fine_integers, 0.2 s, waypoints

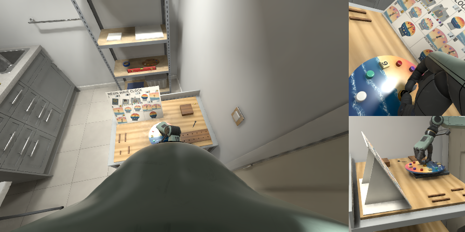R 492 78 70, 0 0 -100, 81 59 0, 1, tips 22 41 128, 24 69 132, 8 54 76, -13 52 68. Base. Camera 99 -3 968, 53 -2 -85, -4 -100 0
49220,7753,7020,14167,28013,49,94,2216,4140,12849,2425,6876,13155,817,5413,7560,-1329,5191,6773,0,0,0

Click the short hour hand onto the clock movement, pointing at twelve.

49282,7770,6885,14038,28070,36,20,2218,4595,12648,2485,6406,12956,818,5375,7579,-1328,5200,6776,-1,0,-9
